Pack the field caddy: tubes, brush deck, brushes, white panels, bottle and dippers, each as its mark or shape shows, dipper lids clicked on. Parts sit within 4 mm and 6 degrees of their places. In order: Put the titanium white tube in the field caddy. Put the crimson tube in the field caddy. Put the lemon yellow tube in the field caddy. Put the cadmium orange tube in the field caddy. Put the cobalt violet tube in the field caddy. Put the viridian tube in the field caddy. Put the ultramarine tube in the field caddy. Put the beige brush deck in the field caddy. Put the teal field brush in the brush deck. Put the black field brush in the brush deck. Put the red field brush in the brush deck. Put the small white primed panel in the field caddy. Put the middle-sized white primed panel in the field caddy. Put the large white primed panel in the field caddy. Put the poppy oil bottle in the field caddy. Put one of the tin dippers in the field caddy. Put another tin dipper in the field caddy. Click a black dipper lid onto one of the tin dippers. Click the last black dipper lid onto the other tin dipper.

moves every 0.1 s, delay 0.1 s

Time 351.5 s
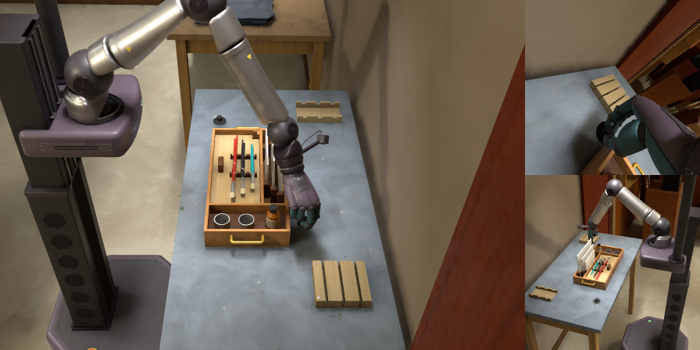C542 R527754487500600500542500409009t515531624i524557625m506553625r490541557l478540552e467633535

R422492477500528501500r500501499
R419497490500530501500r499501499l500501499
R419499508500531501500
R422500526500530500500e486486526
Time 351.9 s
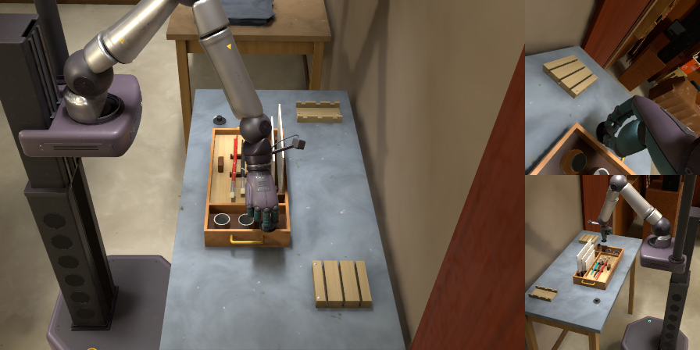C542 R501751480500600501512501401009t515531624i524557626m505553625r490542556l478541551e460624537

R426501540500529500500e485487528
R439508540500524501500e492495525
R457519530500517501500e505509521
R476523517e512516514
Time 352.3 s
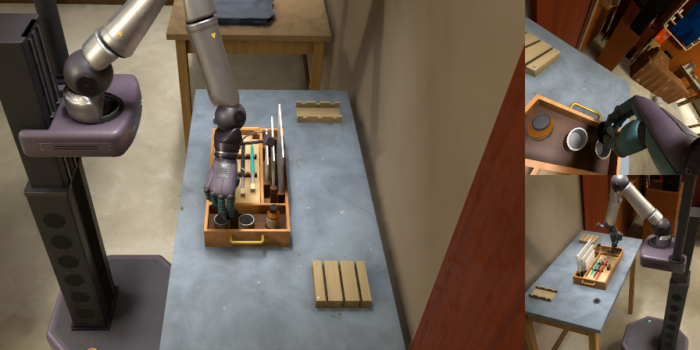C542 R479752492501600500481501402009t515531624i524557626m505553625r490542556l478542551e456620546

R489517508500504501500i498490496m500496498r500501500e511513507
Re506506502
hold
hold
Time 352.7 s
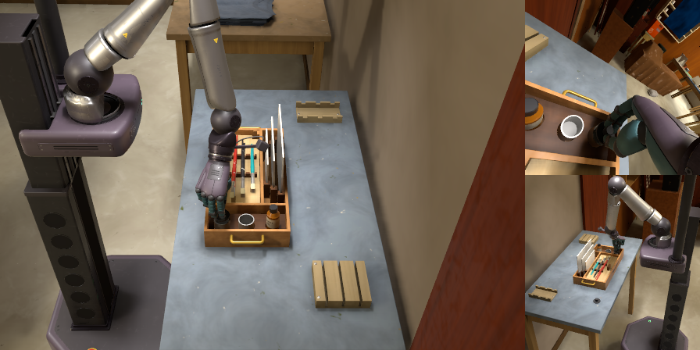C542 R475757495500600500475500403008t514531624i524556625m506553625r490543556l478542551e459624550

hold
hold
R499500499
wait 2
R499501499
R500503500500500499500
R500505500
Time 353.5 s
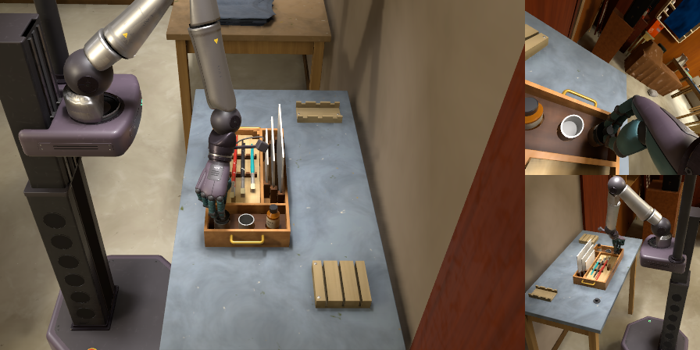C542 R474757495500600500476500403008t514531624i524556625m506553625r490543556l478542551e459624550

R500506500
R499507499
R499507499
R499507499m500497499
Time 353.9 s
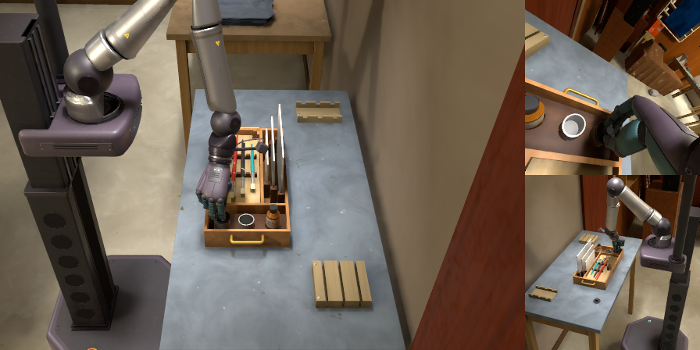C542 R475759495500600500476500403008t514531624i524556625m506553625r490543556l478542551e460626551

R499507500
R499508500
R499510500500500500500
R499512500t502515496i498493498m500494497
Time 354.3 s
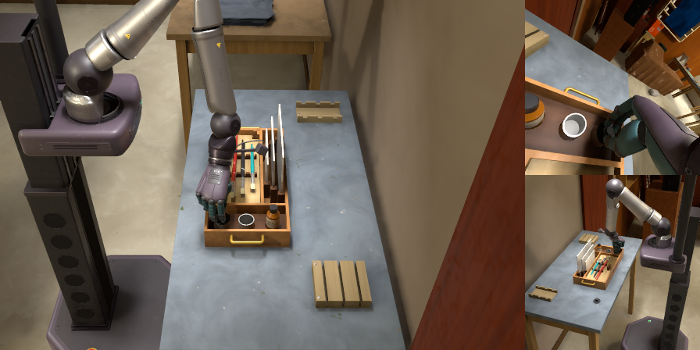C542 R475760495501600500475500403008t514531624i524556625m506553625r490543556l478542551e461627551

R499513499
R499516499
R499518500
R500500499500500500500
